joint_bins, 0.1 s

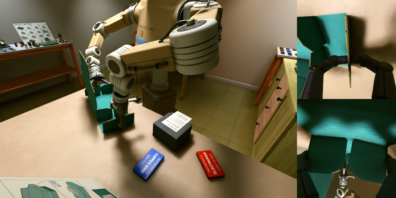R joints 64 44 -106 93 -13 18 -50, 366 -97 34, 6 83 -55, -99 -1 -12, 126, tips 0 -82 140, 0 84 138. L joints 82 45 -103 108 -57 -8 59, 368 214 49, 8 -28 -96, 2 96 -28, 0, tips 0 13 129, 0 -2 128. Torso joints 548. Base. Camera 485 678 465, -43 -72 -54, -87 50 2

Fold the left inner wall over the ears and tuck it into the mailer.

128 128 128 128 128 128 128 255 128 128 128 128 128 128 135 125 131 137 118 126 142 0 128 129 129 128 126 129 128 128 128 128
